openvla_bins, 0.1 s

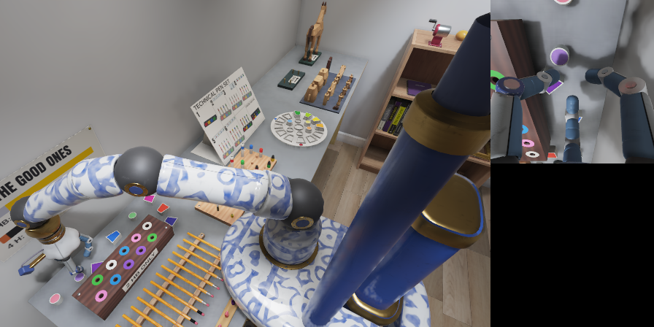R -497 290 783, -2 71 70, -52 -61 60, 37, tips 0 -26 147, 24 14 147, -23 13 146. Base. Camera 822, 2 -71 -70

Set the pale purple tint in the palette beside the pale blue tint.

127 130 128 128 128 128 67 128 128 128 128 128 128 128 128 128 128 128 128
